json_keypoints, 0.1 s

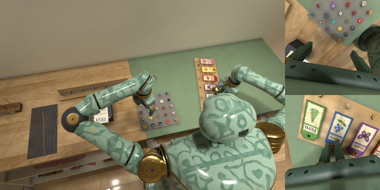R 441 -304 34, -6 16 -98, 95 31 -1, 14. L 400 201 184, 0 -1 -100, -86 -50 0, 110. Base. Camera 16 305 964, 49 -13 -86, -21 -98 2
{"right": {"points": [448.9, -323.1, 152.3, 425.2, -308.9, 34.4, 457.2, -298.4, 34.0]}, "left": {"points": [399.5, 202.2, 303.8, 343.5, 168.7, 184.0, 455.8, 234.2, 183.7]}, "base": [0.0, 0.0, 0.000]}

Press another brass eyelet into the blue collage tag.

{"right": {"points": [448.4, -323.7, 150.4, 428.0, -308.5, 32.3, 453.6, -300.1, 32.1]}, "left": {"points": [399.4, 202.3, 303.9, 343.4, 168.8, 184.0, 455.7, 234.4, 183.7]}}
